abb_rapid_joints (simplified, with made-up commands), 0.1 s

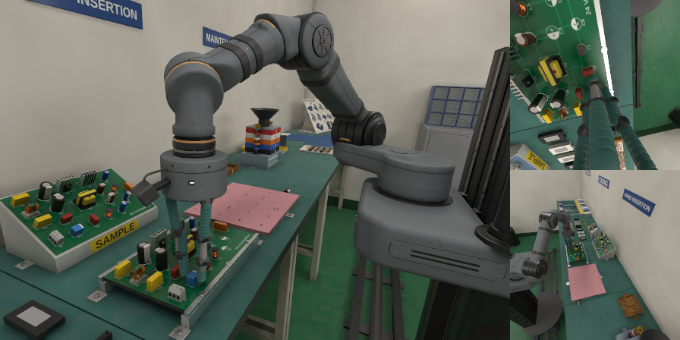R joints 35 -97 46 74 -19 71 103, 395 312 51, -1 1 -100, -87 -49 1, 24. Torso joints 659. Base. Camera 152 669 353, 36 -89 -28, -92 -39 5
MoveAbsJ [34.7,-96.9,45.6,73.8,-18.6,71.1,103.0], v10, fine, tool0;
g_MoveTo 23.6;
Set_torso [659.3];
Set_base [0.0,0.0,0.0];

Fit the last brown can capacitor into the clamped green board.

MoveAbsJ [34.4,-96.4,43.5,74.1,-19.3,73.3,102.6], v100, fine, tool0;
Set_base [0.0,-0.1,0.0];
